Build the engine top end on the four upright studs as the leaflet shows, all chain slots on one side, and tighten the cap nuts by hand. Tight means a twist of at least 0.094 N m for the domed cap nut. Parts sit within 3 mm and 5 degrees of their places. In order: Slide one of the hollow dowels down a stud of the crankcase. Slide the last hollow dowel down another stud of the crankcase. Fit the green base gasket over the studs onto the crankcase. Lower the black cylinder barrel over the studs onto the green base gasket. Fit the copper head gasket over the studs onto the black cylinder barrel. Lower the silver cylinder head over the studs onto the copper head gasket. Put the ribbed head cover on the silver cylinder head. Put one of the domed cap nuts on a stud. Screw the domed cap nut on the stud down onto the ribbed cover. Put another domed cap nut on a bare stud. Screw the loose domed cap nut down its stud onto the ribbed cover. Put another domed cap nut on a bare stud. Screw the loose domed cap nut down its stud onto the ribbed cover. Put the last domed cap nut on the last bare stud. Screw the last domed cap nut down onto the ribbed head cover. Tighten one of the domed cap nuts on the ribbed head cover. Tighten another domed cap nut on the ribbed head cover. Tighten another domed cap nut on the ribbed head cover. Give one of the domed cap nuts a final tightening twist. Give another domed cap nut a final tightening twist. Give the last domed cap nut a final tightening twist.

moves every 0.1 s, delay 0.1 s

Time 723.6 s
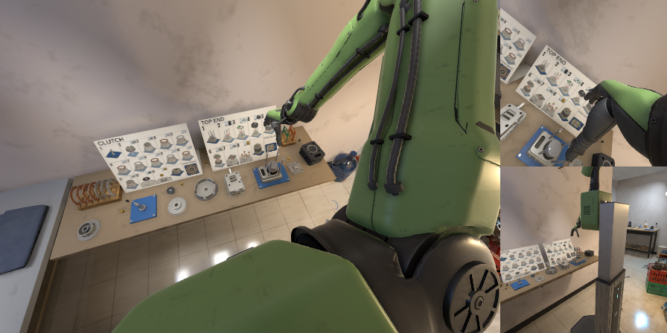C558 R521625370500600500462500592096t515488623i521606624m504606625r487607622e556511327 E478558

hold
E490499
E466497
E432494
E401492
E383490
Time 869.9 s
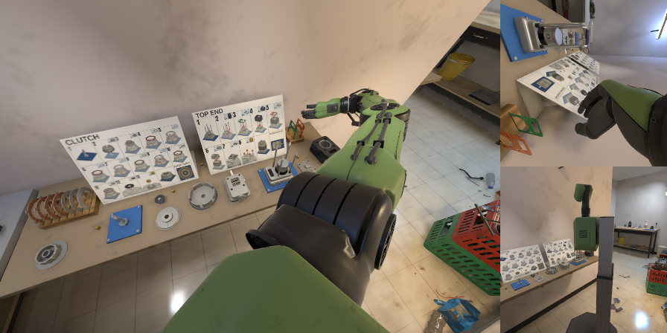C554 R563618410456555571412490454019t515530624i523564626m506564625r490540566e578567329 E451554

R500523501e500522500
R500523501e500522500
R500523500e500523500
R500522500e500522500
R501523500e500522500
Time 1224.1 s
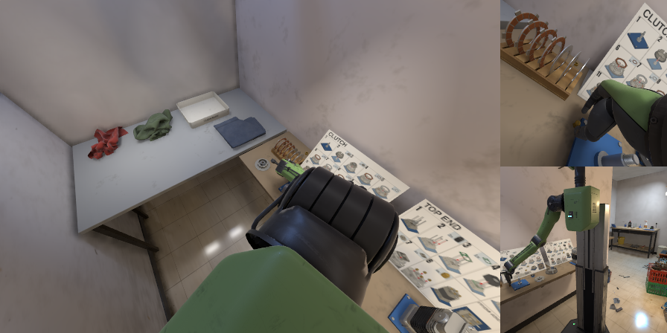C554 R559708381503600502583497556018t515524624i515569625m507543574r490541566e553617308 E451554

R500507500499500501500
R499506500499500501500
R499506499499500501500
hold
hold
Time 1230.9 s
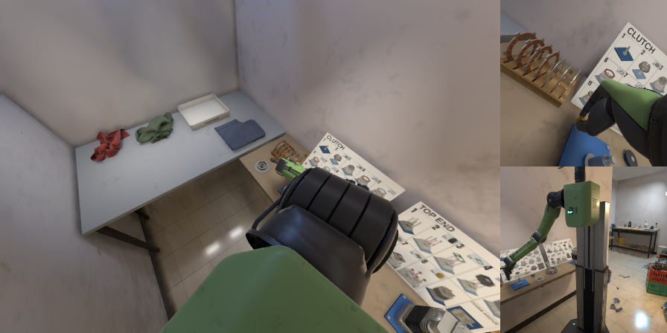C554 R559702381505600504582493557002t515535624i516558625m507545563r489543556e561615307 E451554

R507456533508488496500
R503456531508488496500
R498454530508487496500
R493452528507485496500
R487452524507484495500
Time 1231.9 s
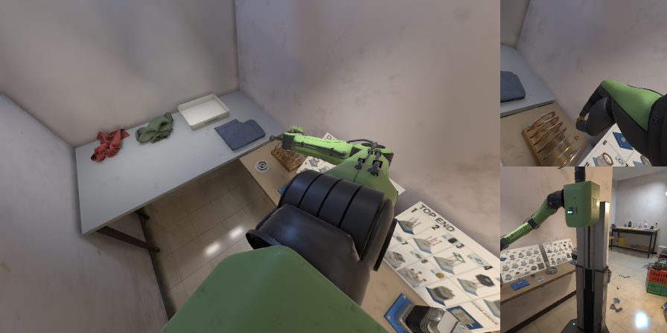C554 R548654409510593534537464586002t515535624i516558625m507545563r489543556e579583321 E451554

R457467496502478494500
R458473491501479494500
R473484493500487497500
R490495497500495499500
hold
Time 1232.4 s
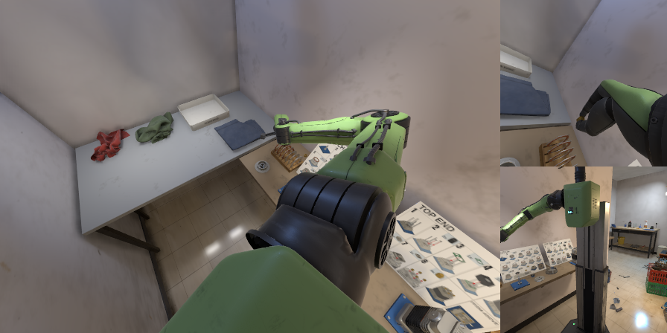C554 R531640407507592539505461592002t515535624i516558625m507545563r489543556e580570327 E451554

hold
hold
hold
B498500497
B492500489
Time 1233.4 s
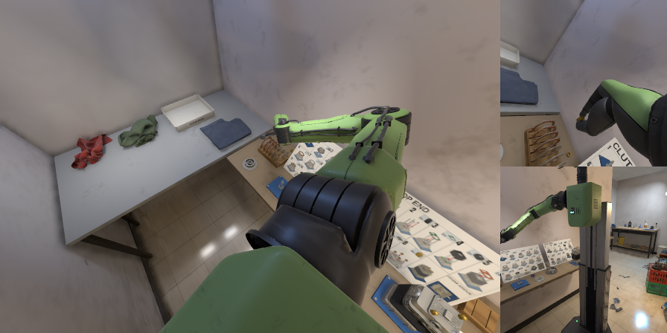C554 R531640406506592539504461592002t515535624i516558625m507545563r489543556e584569323 E451554

B448503429
R501499498 B444504426
R501498498 B441504422
R501498498 B441504421
B441504422
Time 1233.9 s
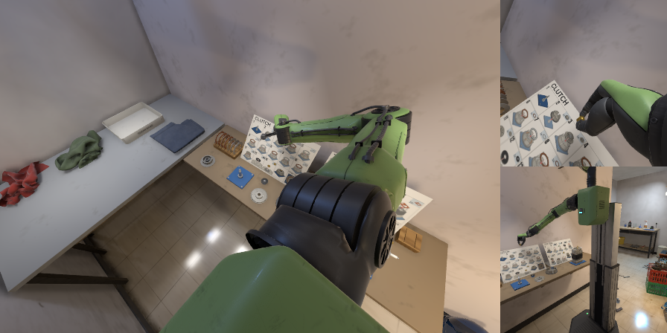C554 R531640406506592539504461592002t515535624i516558625m507545563r489543556e584568323 E451554

R498499499500501500500 B443504424
B446504428
B452504435
B457503443
B464502454
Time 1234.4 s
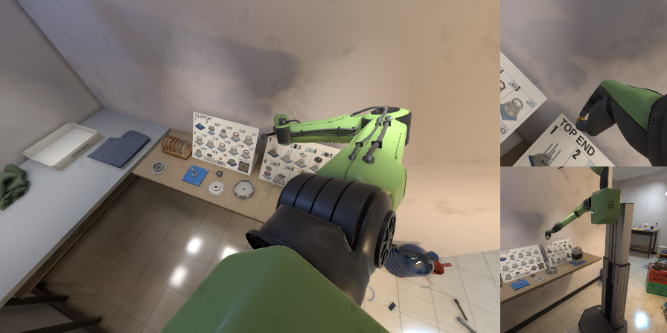C554 R531640407506592539505461592002t515535624i516558625m507545563r489543556e582569325 E451554

R496500501 B471502464
B480501474
B489501486
R496500502 B497501491
R495501502 B500501481
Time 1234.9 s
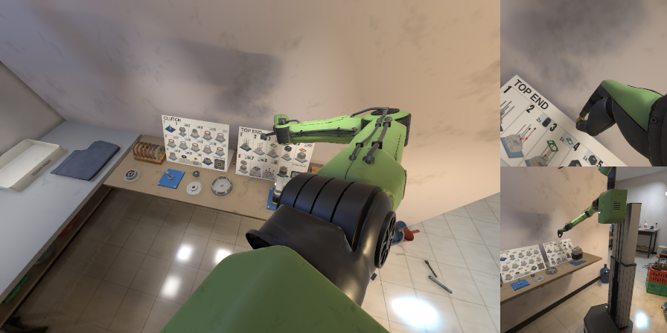C554 R530640407506592539505460592002t515535624i516558625m507545563r489543556e579570327 E451554

R498501501 B501501463
R503500499 B500501450
B500501449
Rt502514495 B500501460
B500501479
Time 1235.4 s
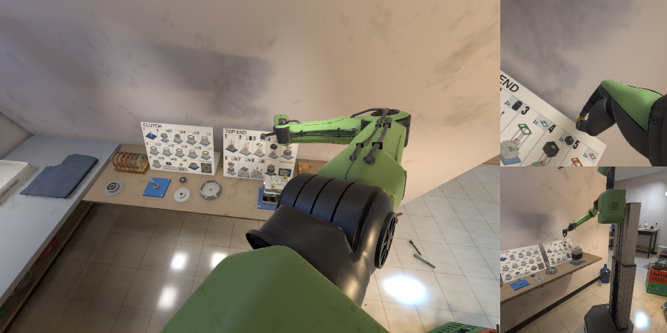C554 R530640407506592539505461592002t515535624i516558625m507545563r489543556e580570326 E451554

hold
R495500501
hold
R501500499500500500500
hold
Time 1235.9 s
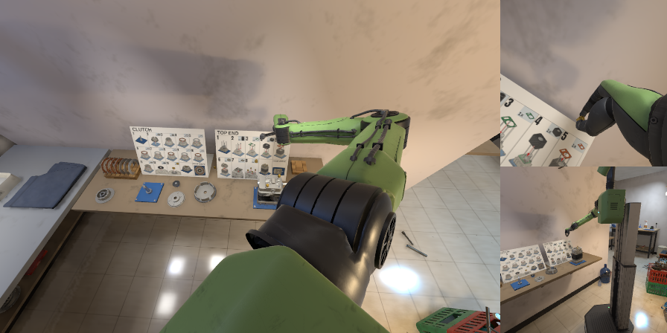C554 R531640407507592539505461592001t516535624i516558625m507545563r489543556e580571326 E451554

hold
hold
R490510480495492497500 B500500500
R483520461491484493500
R482524451488481493500
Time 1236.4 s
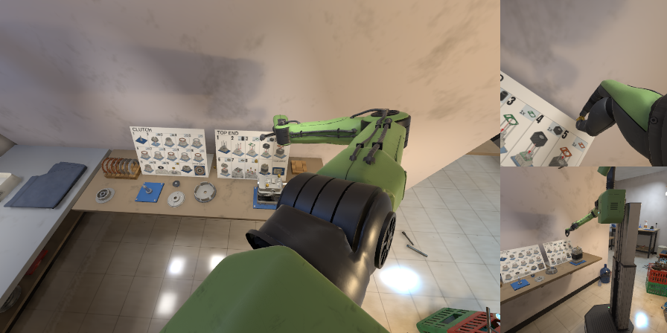C554 R527644398507594534493467594001t516535624i516558625m507545563r489543556e580568327 E451554

R485523450488482494500
R487523448487483494500
R490522450487484495500
R493518455488487496500
R495514461490489497500
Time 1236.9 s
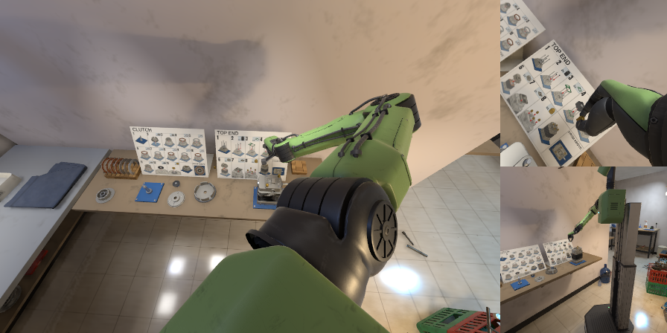C554 R521655374509598517464487592001t516535624i516558625m507545563r489543556e578560330 E451554

R497510469492492497500
R498507477494494498500
R499505484496496499500
R499504489497497499500
R500502493
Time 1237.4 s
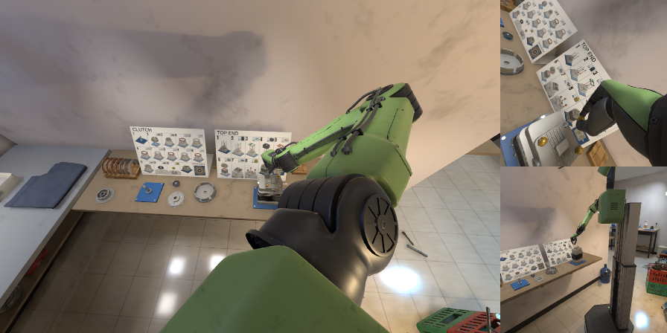C554 R520660361511599507453499588001t516535624i516558625m507545563r489543556e577558332 E451554

R500501496
R500500498499500500500
hold
R499500500
hold
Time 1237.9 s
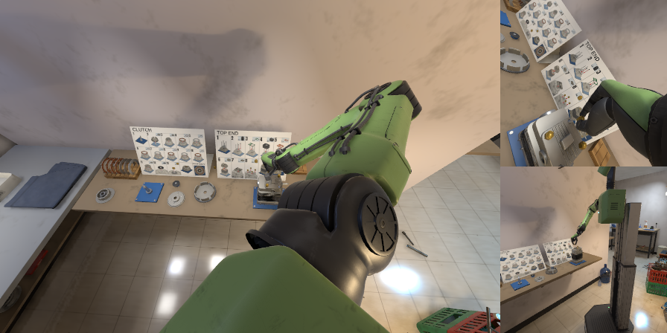C554 R520660359512599505452501588001t516535624i516558625m507545563r489543556e576557333 E451554

hold
hold
R499504502498500504500
R498509503497500508500
R498510502497499508500
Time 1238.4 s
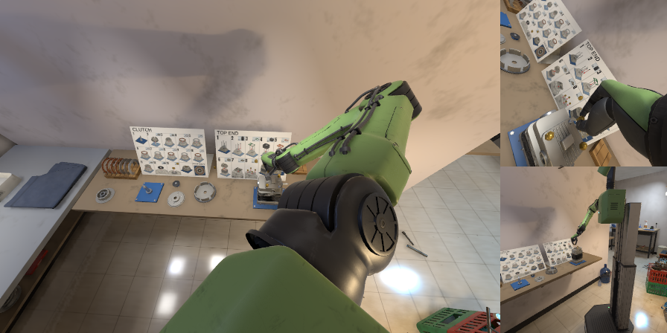C554 R519661360508600504452501588001t516535624i516558625m507545563r489543556e579560330 E451554

R499508501498497506500
R499507501499494504500
R498507501500492503500
R498504500500494501500
hold
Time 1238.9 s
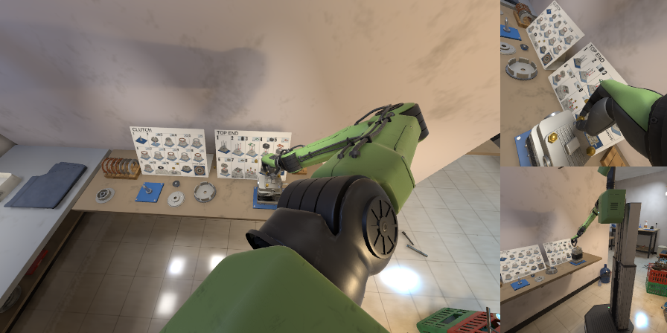C554 R518665360499600501444499583001t516535624i516558625m507545563r489543556e583566324 E451554

R500500500
hold
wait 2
R500501499
R501501498
R501502498
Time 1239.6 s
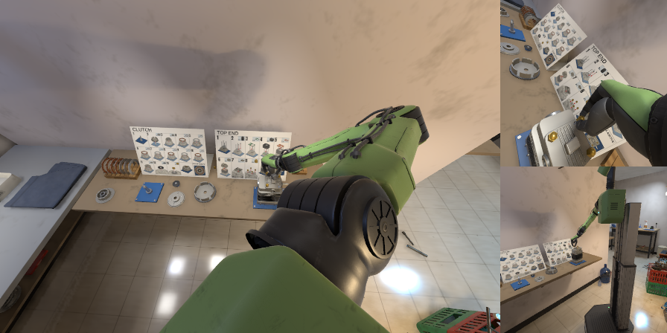C554 R519666360499600501443499582001t516535624i516558625m507545563r489543556e584566324 E451554

R501503499501500501500t500513496
R500504500501500502500
R500504500
R500504500501499501500
R500504499501499501500
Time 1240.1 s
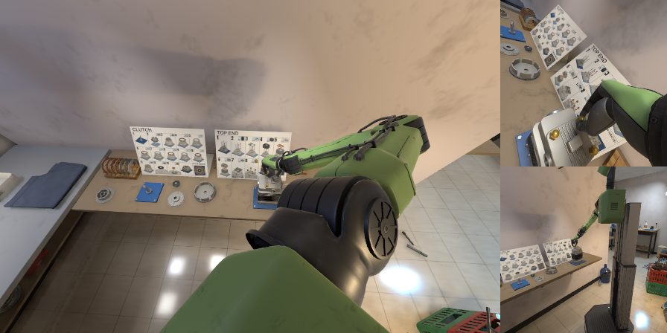C554 R519667360497600502443497582001t515535624i516558625m507545563r489543556e586571320 E451554

hold
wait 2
Rt502509497i502489497
Rt501503499i501497499
Rt500499500i500501500
Rt500498500i500502500
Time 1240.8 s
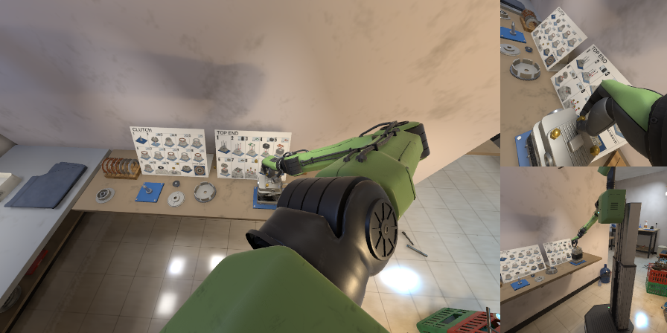C554 R519668360497600503443496582003t514535624i516560625m507545563r489543556e586572319 E451554

R500501500t500497500i499503500
Rt500496500i499504500
Rm500500501
Rt501497500m500501504r500498505
Rm500500505r500499505
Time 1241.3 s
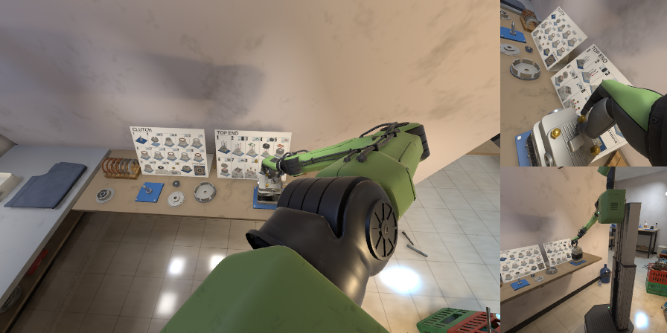C554 R519668360496600503443495582010t514530624i515564626m507545564r489542557e586572318 E451554

Rm499499508r501499505
R500500500500502500500r501499505
R501500500499512503500m499500502r500499505
R502500500497522506500m500500502
R503500500497527507500m500500502r500500502
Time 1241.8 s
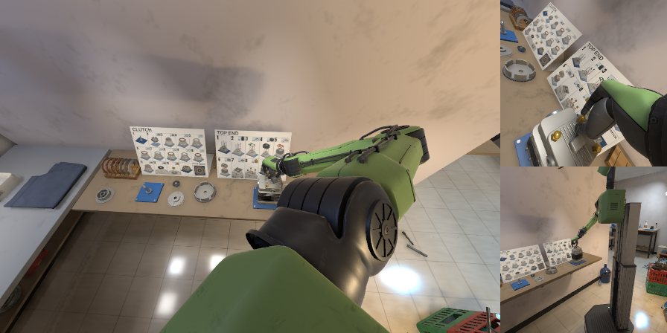C554 R519668360493600502457495590010t515529624i515565626m506544571r490540565e587575316 E451554

R503500500498528507500
R503500500498529507500m500500502
R503500499499529507500m500500501
R503501498500528505500
R502501498500528503500
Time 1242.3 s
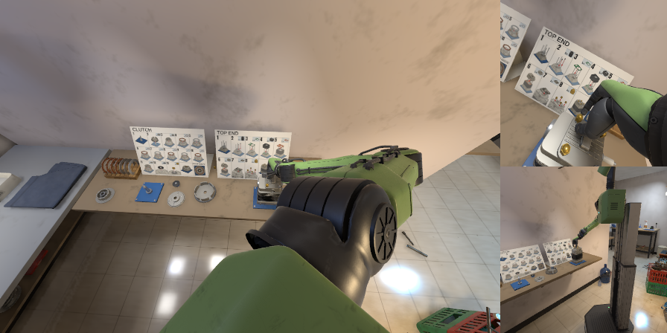C554 R521669360482598506509496599010t515529624i515565626m506544574r490540566e588587307 E451554

R501500498500529501500
R499499497499529498500
R499499497497528495500
R499499498495527494500
R499499499494525495500
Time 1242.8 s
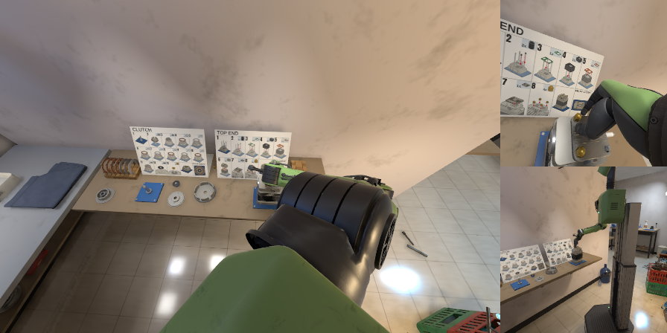C554 R521669358490599509558498582010t515529624i515565626m506544574r490540566e576608298 E451554

R499499498495522496500
R500499498496516497500
R501499499498509498500
hold
R501500500500501500500
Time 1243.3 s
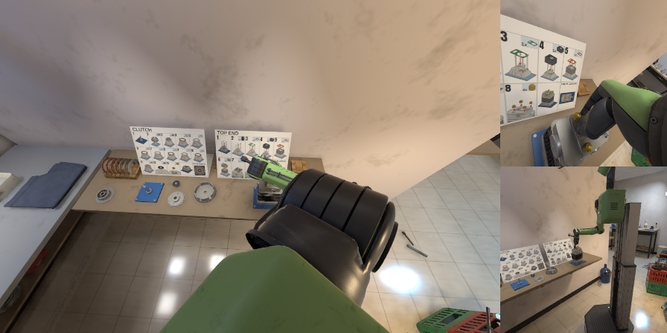C554 R521668357496600505576499565010t515529624i515565626m506544574r490540566e566616298 E451554

R500500500
hold
hold
hold
R506499507501500498500
R508498515502500497500
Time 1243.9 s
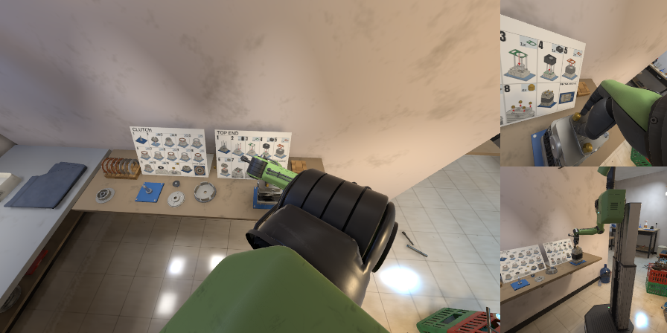C554 R522668359497600506576498565010t515529624i515565626m506544574r490540566e566615299 E451554

R497499518501500499500
R484500516499500502500t502503500
R478500506498500503500t506507500
R481500494497500503500t506508500
R493500481t501502500
